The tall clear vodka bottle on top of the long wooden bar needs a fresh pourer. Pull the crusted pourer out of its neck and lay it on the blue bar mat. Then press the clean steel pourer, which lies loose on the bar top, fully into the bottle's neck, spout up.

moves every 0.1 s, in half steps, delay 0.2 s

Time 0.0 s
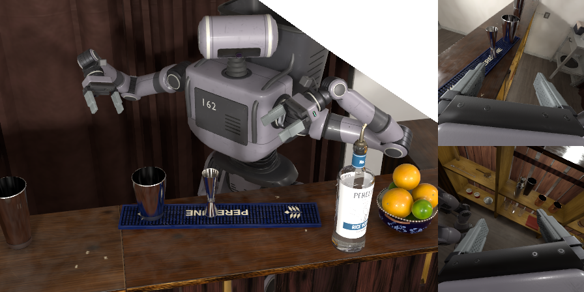C532 R404757721538554425429466439094e412776806 L535723632417539461460506592094e633750660

hold
L504498494
L513494485500498500500
L526486465500496500500
L541478446500494500500
L551472430500492500500
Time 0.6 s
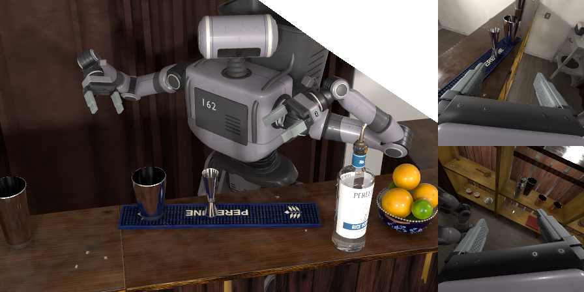C532 R404757721538554425429466439094e412776806 L536722630417539460459506591094e633750661

L560468421500488500495
L562468415500484500500e497496486
L564468413500478502491
L564468413500470502500
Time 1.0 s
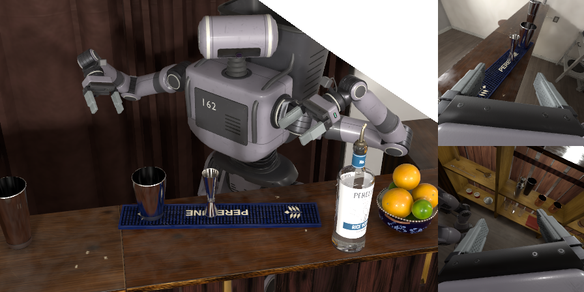C532 R404757721538554425429466439094e412776806 L548715615420539455453505588094e633750661

L562468415500460502492
L560470419500454504500
L558470425498450506494e493486482
L562468425498448506500
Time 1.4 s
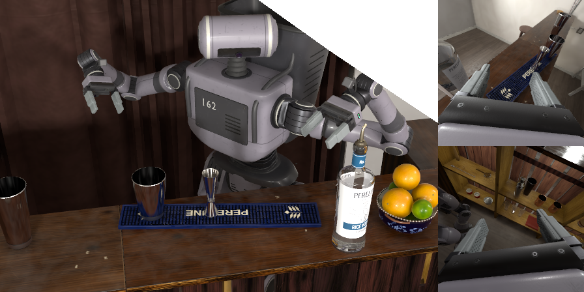C532 R404757721538554425429466439094e413776806 L562709596432538437434504575077e632747658

L566466421498450506496
L564468425498454504500
L555472437498460504500
L540480452498470502500
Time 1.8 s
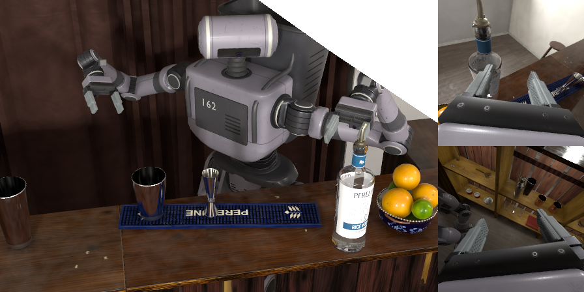C532 R404757721538554425429466439094e412776806 L575702580457535417411501546067e630743653

L526486467498480500500
L515492483500490500500
L504498494500496500500
hold
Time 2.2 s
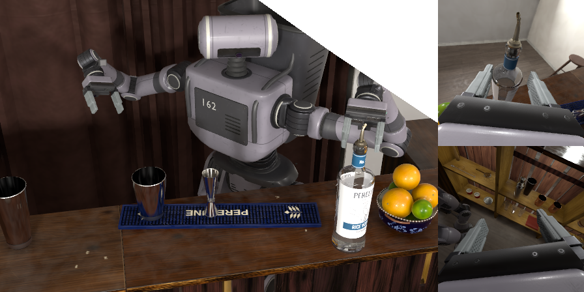C532 R404757721538554425429466439094e412776806 L583699571473534410404500529067e626741646

hold
L500500500500500500497
L496502492
L493504480
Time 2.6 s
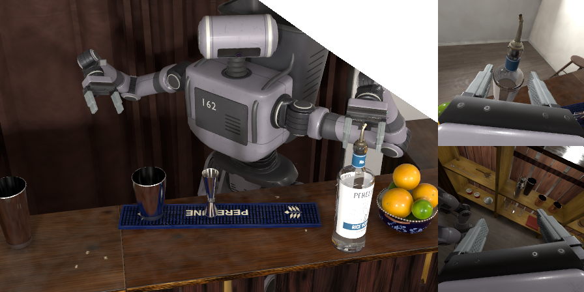C532 R404757721538554425429466439094e412776806 L583698570474534410404500527067e626740646

L488510463
L486512451
L485512447500500500490
L482512449500500500488
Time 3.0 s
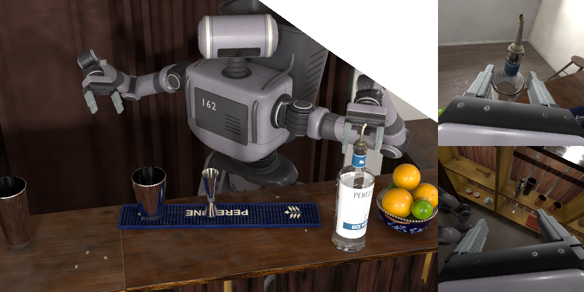C532 R404757721538554425429466439094e412776806 L582700565474535410404500528064e625740644

L486510461
L491506474
L497502488
hold
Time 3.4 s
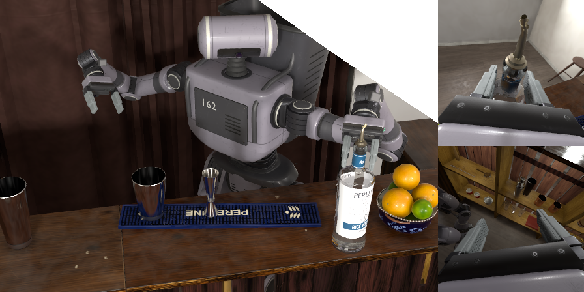C532 R404757721538554425429466439094e412776806 L578702555474535410404500528052e621740639

L500500500
L500500500498500500460
L500500500500500500460
L500500500500500500460
L500500500
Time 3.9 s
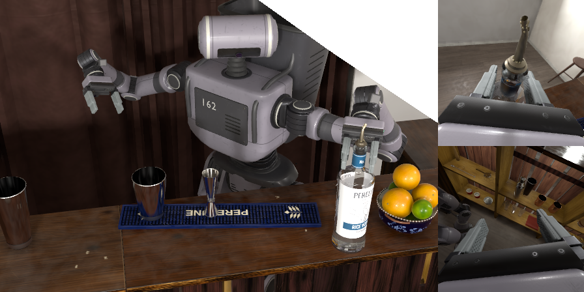C532 R404757721538554425429466439094e412776806 L578702554474534410404500527052e621740639

L500500500500500500467
hold
hold
hold
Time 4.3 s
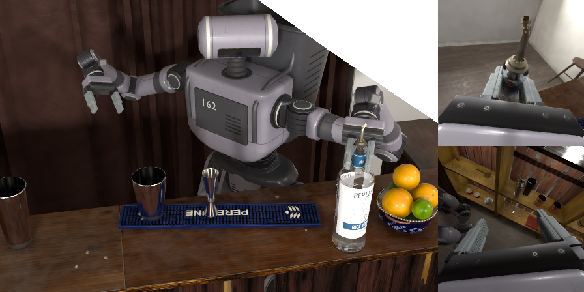C532 R404757721538554425429466439094e412776806 L578702554474534410404500527034e621740638

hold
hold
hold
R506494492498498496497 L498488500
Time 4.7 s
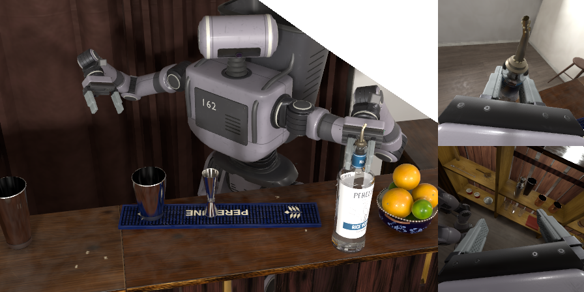C532 R404757721538554425429466439094e412776806 L578702554474534410404500527034e621740638

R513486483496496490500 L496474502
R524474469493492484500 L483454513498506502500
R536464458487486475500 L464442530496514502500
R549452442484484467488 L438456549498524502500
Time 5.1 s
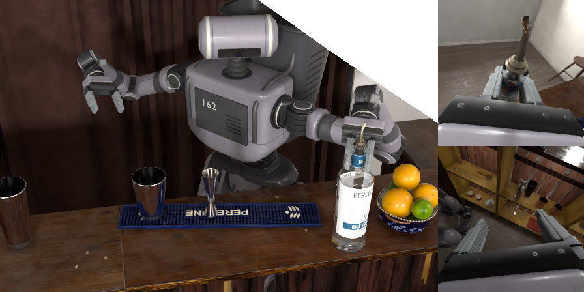C532 R405755719541552425428468438094e412775805 L578701553474536410404501528034e619740636

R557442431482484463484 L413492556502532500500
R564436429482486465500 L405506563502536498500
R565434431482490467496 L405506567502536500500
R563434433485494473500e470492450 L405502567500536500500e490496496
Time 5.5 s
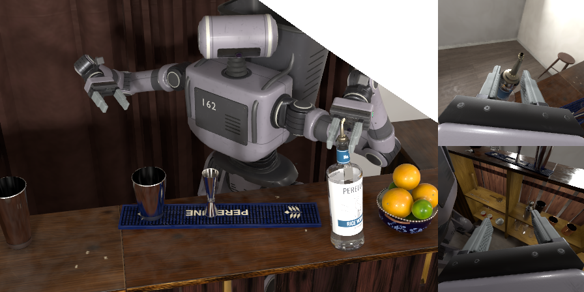C532 R415746707559533426429477433075e406768802 L566693563460534415410500543040e614738631

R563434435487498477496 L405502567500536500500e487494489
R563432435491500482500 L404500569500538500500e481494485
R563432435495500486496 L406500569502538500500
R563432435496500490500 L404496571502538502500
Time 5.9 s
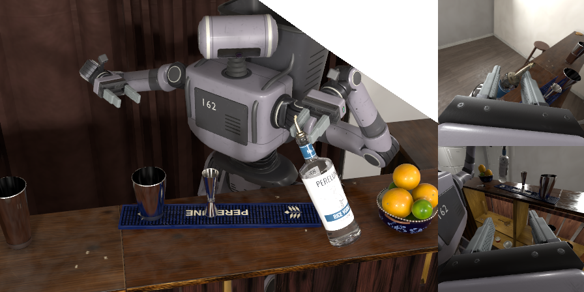C532 R429732693567513427429484431067e399765792 L545693577439534428424500565041e612738629

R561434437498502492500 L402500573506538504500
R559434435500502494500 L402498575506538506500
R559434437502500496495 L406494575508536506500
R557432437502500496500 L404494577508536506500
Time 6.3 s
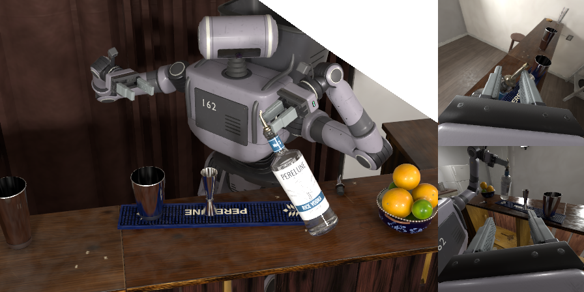C532 R442718679568506427428489432063e393761773 L525694592423535447445504583035e605736624

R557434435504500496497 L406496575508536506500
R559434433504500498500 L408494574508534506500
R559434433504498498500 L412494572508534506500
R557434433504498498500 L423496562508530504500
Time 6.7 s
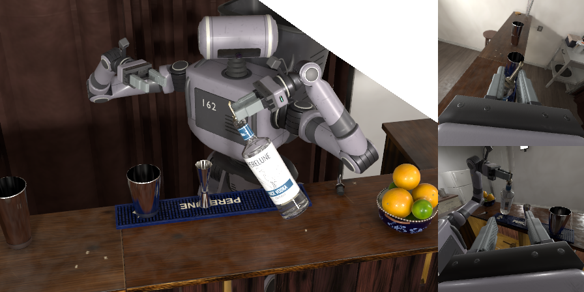C532 R455704665569507427428493431055e392749752 L505694607411536471470504595025e593735618

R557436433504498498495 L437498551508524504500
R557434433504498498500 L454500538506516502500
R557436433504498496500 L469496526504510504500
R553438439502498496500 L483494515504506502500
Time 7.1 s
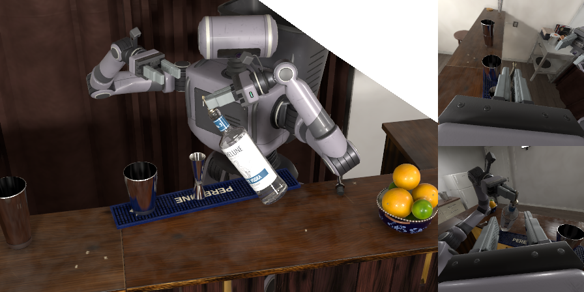C532 R467690650570509429429496430050e398735733 L489694621407535493493502600010e580734613

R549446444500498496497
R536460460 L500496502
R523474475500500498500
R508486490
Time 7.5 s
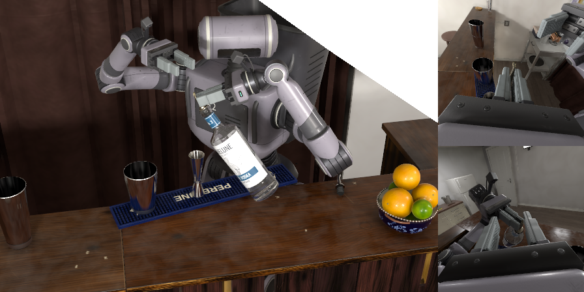C532 R479678636571509431430499428047e410723718 L484694624406535499500501600010e576734612

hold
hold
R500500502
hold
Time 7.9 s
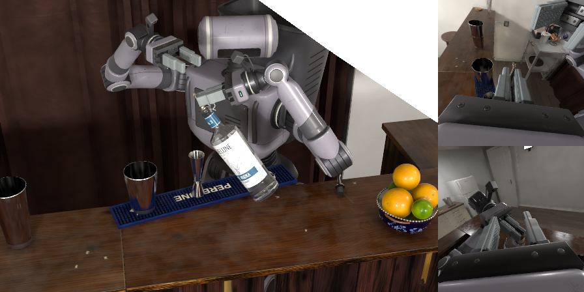C532 R482674633571509431430500428047e414720715 L484694624406535499500501600010e576734612

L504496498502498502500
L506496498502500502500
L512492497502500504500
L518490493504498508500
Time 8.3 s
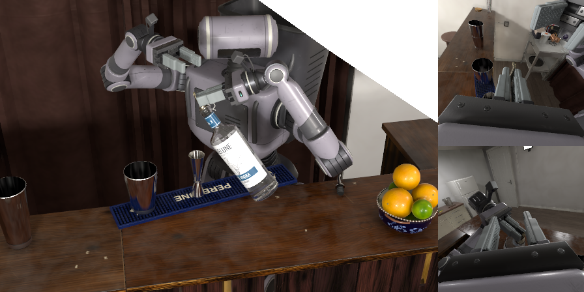C532 R482675633571509431430500428047e414720715 L484694624406534499500501600010e576734612

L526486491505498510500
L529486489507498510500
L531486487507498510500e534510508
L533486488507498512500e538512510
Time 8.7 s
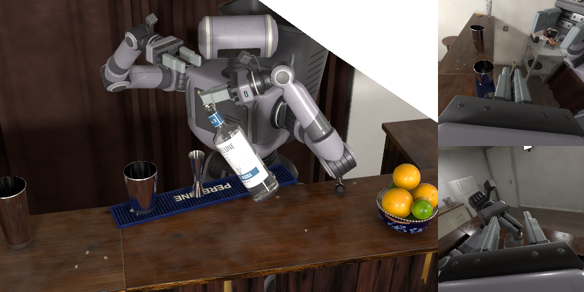C532 R482674633571509431430500428047e414720715 L488692623404529500500501600009e580736613

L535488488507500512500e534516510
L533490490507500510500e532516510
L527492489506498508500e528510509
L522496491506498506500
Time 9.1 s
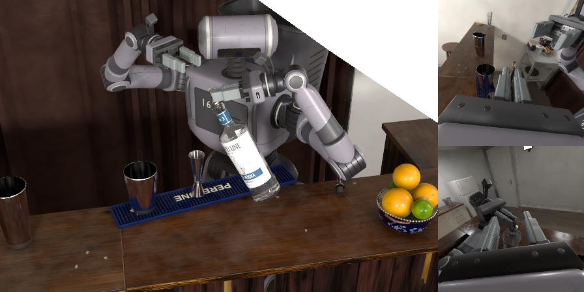C532 R482675633571509431430500428047e414720715 L495688620402520501500498600009e587739615

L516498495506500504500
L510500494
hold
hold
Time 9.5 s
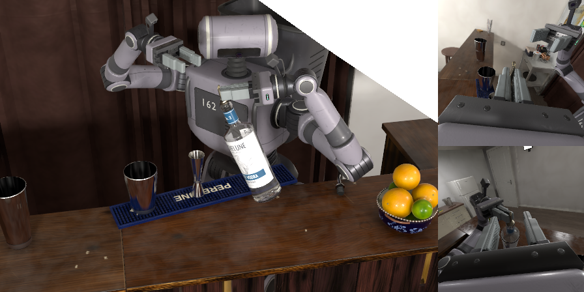C532 R482674633571509431430500428047e414720715 L500686619401514501501496600009e592741616

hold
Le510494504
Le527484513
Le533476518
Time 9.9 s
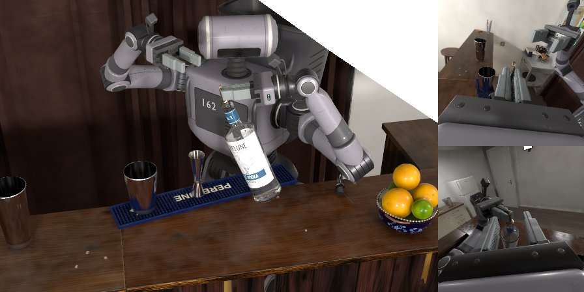C532 R482674633571509431430500428047e414720715 L501686618401513502501495600009e592741617

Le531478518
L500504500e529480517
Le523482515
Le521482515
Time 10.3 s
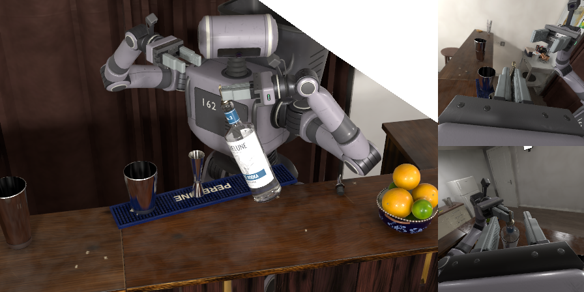C532 R482674633571509431430500428047e414720715 L500686618401513502501495600009e598737620

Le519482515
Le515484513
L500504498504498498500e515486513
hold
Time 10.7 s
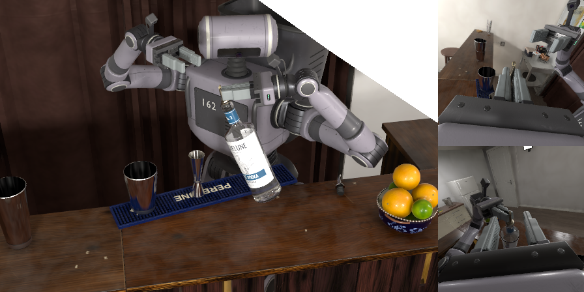C532 R482675633571509431430500428047e414720715 L500686618401513502501495600009e602733623

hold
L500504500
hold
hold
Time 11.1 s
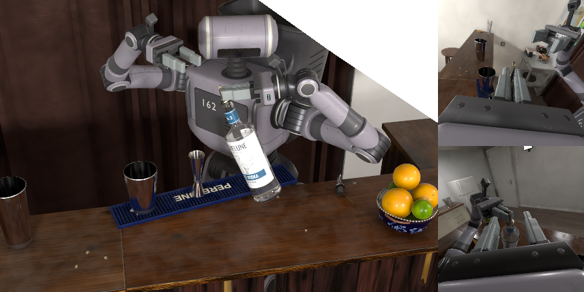C532 R482674633571509431430500428047e414720715 L500686618401513501501495600009e604731624

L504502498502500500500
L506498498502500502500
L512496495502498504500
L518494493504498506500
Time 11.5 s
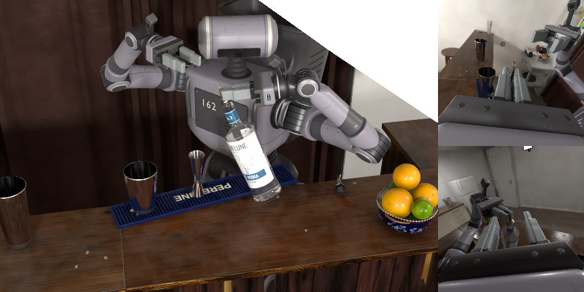C532 R482674633571509431430500428047e414720715 L501686618401513501501496600009e604732624

L526492491505500510500
L533492490507500510500
L537492488507500512500
L541492486507500514500
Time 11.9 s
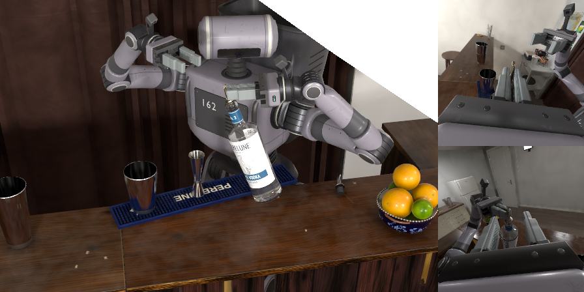C532 R482674633571509431430500428047e414720715 L505685617400508501501495600009e607734626

L545494484509500516500
L547496484509498516500
L547498484509498514500
L547498482509500514500
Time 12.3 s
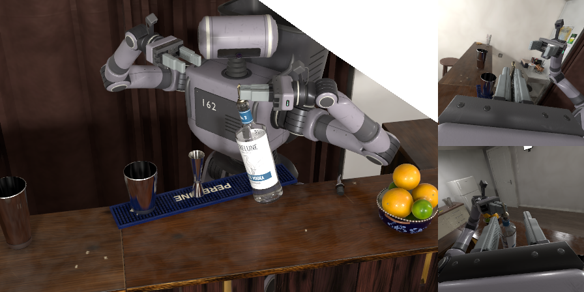C532 R482674633571509431430500428047e414720715 L513683614400497502502492600009e614738631

L545500482509500514500
L543502484509500514500
L537504488507500512500
L533504488507500510500
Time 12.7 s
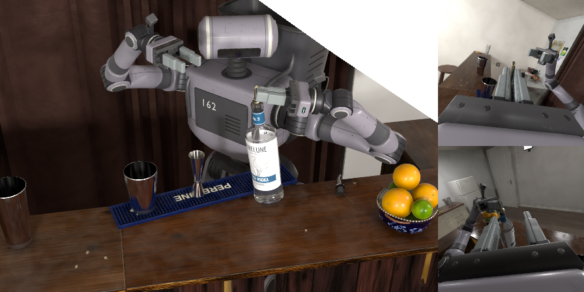C532 R482674633571509431430500428047e414720715 L524682610401484501503488599009e621741638

L526504491506502508500
L522504491506502506500
L514504495506500504500
L508504496
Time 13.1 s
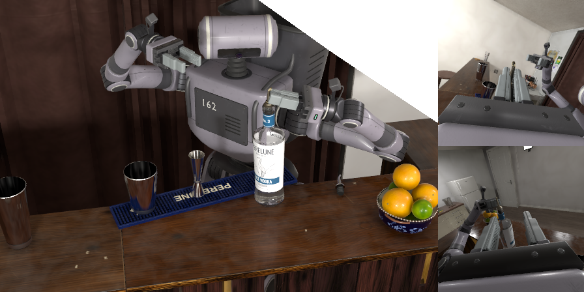C532 R482674633571509431430500428047e414720715 L531683608403475501504485599009e625744644

hold
hold
hold
L500504498504500498529
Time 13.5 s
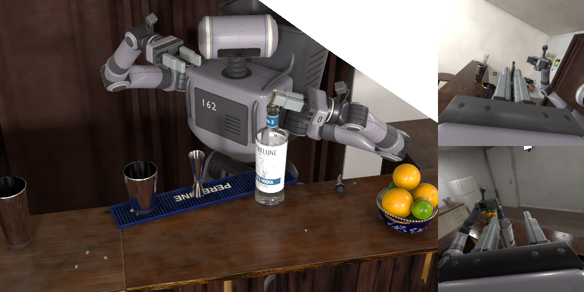C532 R482674633571509431430500428047e414720715 L533683607404472500505484599009e626744645

hold
hold
L498504500
hold
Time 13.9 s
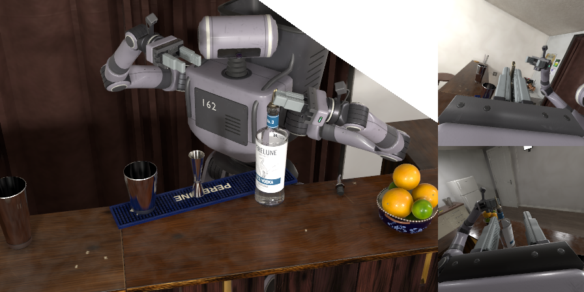C532 R482674633571509431430500428047e414720715 L534683607404472500505484599009e626744645

hold
hold
hold
L500498500498500500526
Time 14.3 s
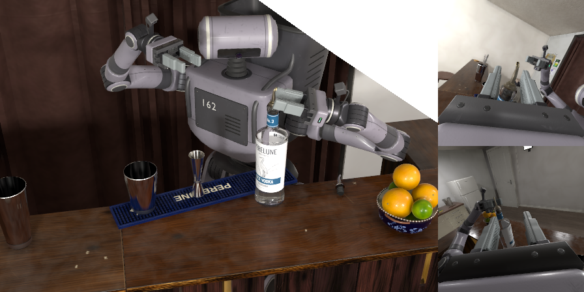C532 R482674633571509431430500428047e414720715 L533683607404473500505483598038e626744646

L500496500
L498500502496500498500
L496508502496498492500
L492522502495498480500
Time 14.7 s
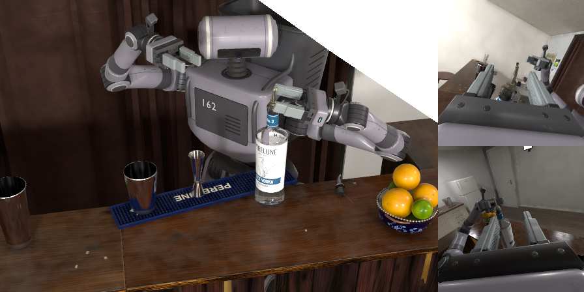C532 R482674633571509431430500428047e414720715 L533683607404473500505483598064e626744645

L488536503492498468500
L484546505490498457496
L484552505488498451500
L486554503488496451495
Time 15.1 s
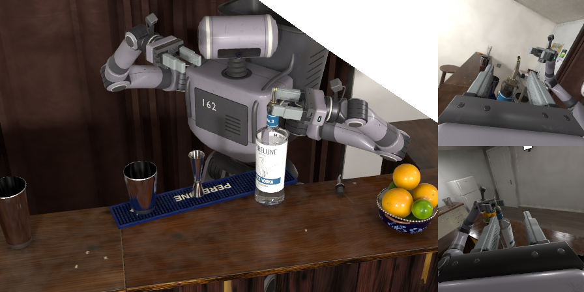C532 R482674633571509431430500428047e414720715 L532687607401487500502487599064e625743644

L488550503488496453500
L490540504490496461500
L494528502493498474500
L498516502497500486500
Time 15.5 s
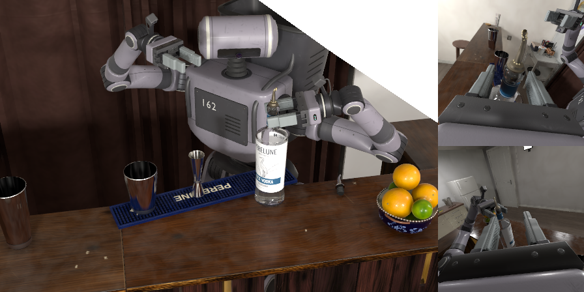C532 R482674633571509431430500428047e414720715 L529698608402522497496496600059e621741638

L498506500498500494500
hold
hold
hold
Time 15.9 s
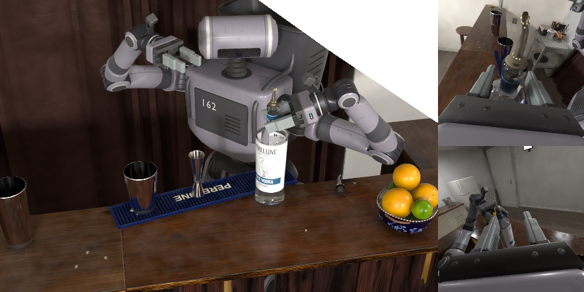C532 R482674633571509431430500428047e414720715 L528702608406534495495500600059e618740635

L498500500500500500494
L494500500500500500488
L490500498
L490500498
L494500498
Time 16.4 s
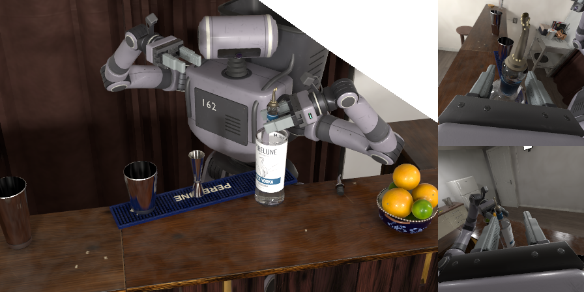C532 R482674633571509431430500428047e414720715 L527702608406534495495500600059e618740635

hold
hold
L500500500500500500460
L500500500500500500460
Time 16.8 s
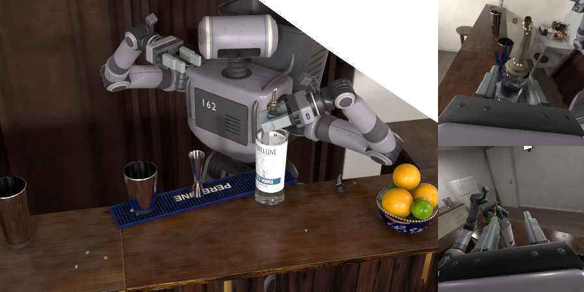C532 R482674633571509431430500428047e414720715 L526702608406534495495500600047e617739634

L500500500500500500490
L500500500500500500490
L500500500500500500490
hold
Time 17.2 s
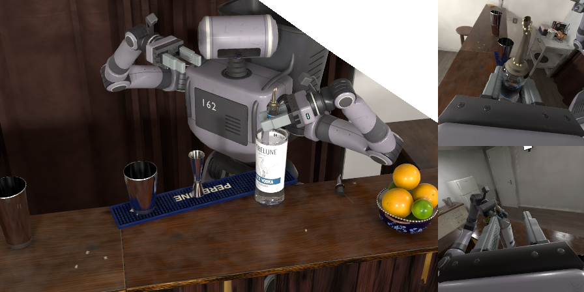C532 R482674633571509431430500428047e414720715 L526702608406534495495500600034e617739634

hold
hold
hold
L500494498
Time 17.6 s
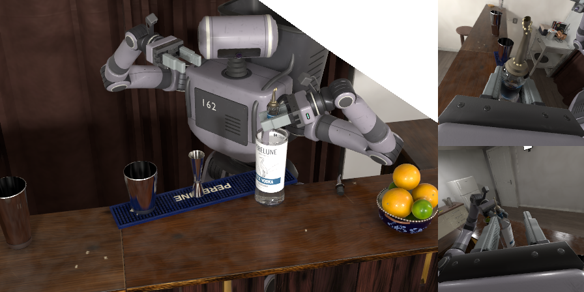C532 R482674633571509431430500428047e414720715 L526702608406534495495500600034e617739634

L500486498
L502474498
L502466500500500502500
L502468502
L502470500
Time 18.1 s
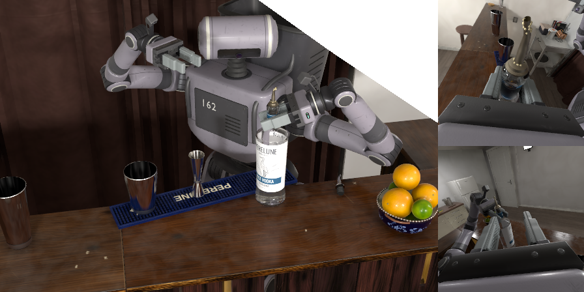C532 R482675633571509431430500428047e414720715 L526701607407535495495500600034e615739632

hold
hold
hold
hold
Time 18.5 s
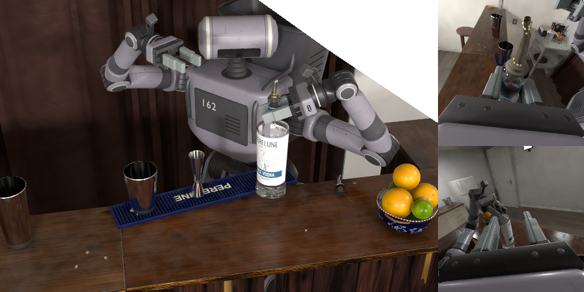C532 R482674633571509431430500428047e414720715 L526696607406535495495500600034e612737630

hold
hold
L502494504
hold
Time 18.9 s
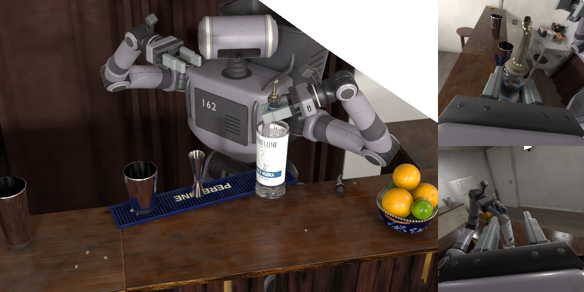C532 R482675633571509431430500428047e414720715 L526696607406534495495500600034e612737630

L500494504
hold
hold
R510500500 L494494508e504492506
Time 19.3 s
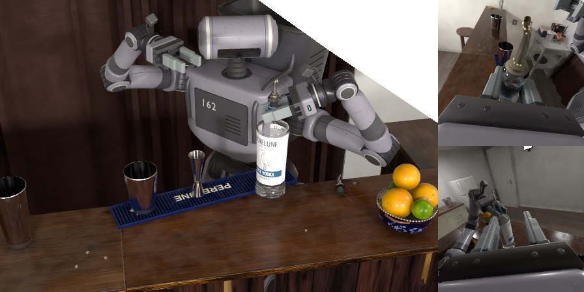C532 R482675633571509431430500428047e414720715 L526696607406534495495500600034e612737630

R524500497498502498500 L485494515e500494500
R548502492496506498500 L477492521
R569502485496508498500 L473496523
R587502482496510496500 L471494525
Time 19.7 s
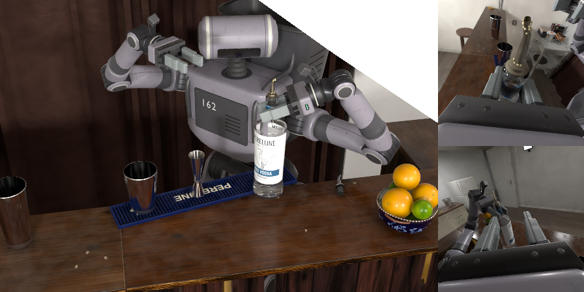C532 R483675632571509430430500428047e415719715 L525696608406534495495500600034e613736630

R593504481496512496500 L473494525
R589502482496510496500 L477494523
R577502486496508496500 L481492517
R555502491498508498500 L490494509
